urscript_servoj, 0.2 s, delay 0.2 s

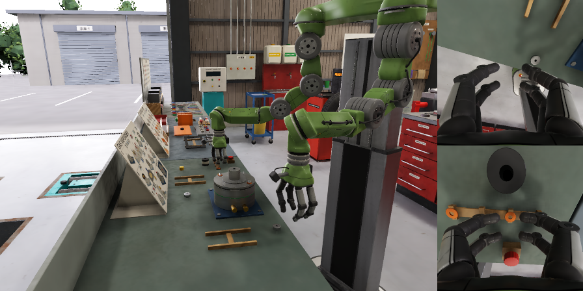R joints 43 -9 47 50 146 107 -152, 379 -478 3, 0 0 -100, -27 -96 0, 29, tips 18 -22 131, 18 22 130, -18 22 130, -18 -22 130. L joints 5 -4 63 37 140 119 -140, 539 237 100, 0 0 -100, -8 -100 0, 37, tips 19 27 146, 18 -26 147, -18 -26 147, -18 27 146. Torso joints 841. Base. Camera 1107 794 519, -48 -84 -28, -87 50 -1
servoj([0.7576, -0.1634, 0.8267, 0.8765, 2.5501, 1.8663, -2.6527]) # right
rq_move(197) # right
set_thumb([0.018, -0.022, 0.131]) # right
set_index([0.018, 0.022, 0.130]) # right
set_middle([-0.018, 0.022, 0.130]) # right
set_ring([-0.018, -0.022, 0.130]) # right
servoj([0.0900, -0.0650, 1.1008, 0.6448, 2.4454, 2.0715, -2.4457]) # left
rq_move(180) # left
set_thumb([0.019, 0.027, 0.146]) # left
set_index([0.018, -0.026, 0.147]) # left
set_middle([-0.018, -0.026, 0.147]) # left
set_ring([-0.018, 0.027, 0.146]) # left
set_torso([0.841])
set_base([0.000, 0.000, 0.0000])

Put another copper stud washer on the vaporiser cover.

servoj([0.7620, -0.1674, 0.8288, 0.8790, 2.5501, 1.8661, -2.6569]) # right
rq_move(203) # right
set_thumb([0.018, -0.019, 0.131]) # right
set_index([0.018, 0.020, 0.130]) # right
set_middle([-0.018, 0.020, 0.130]) # right
set_ring([-0.018, -0.020, 0.130]) # right
rq_move(179) # left
set_index([0.018, -0.027, 0.146]) # left
set_middle([-0.018, -0.027, 0.146]) # left
